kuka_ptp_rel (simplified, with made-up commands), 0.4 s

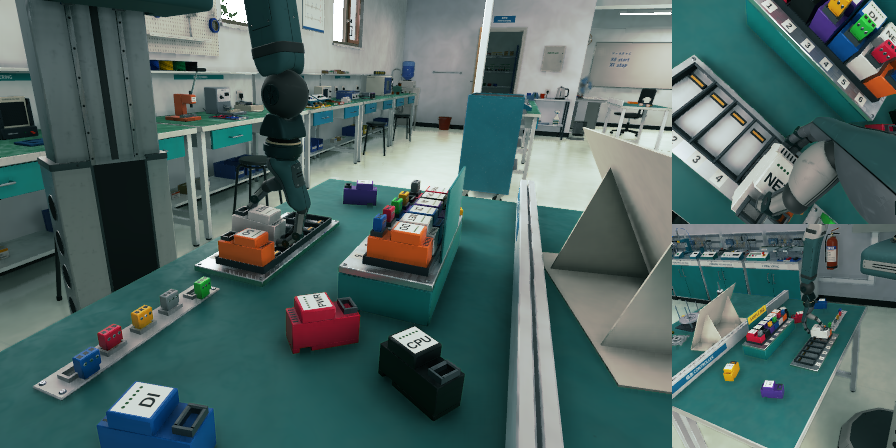R joints -13 83 85 15 -9, 446 100 860, -60 -24 -76, 70 29 -65, 69, tips 15 5 124, 21 89 125, 4 90 125. Torso joints 947. Base. Camera 1058 -343 1128, -66 67 -34, 71 71 3

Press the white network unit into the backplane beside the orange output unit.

PTP_REL {A1 0.12, A2 1.73, A3 -2.72, A4 2.41, A5 0.04}
GRIP(54.7)
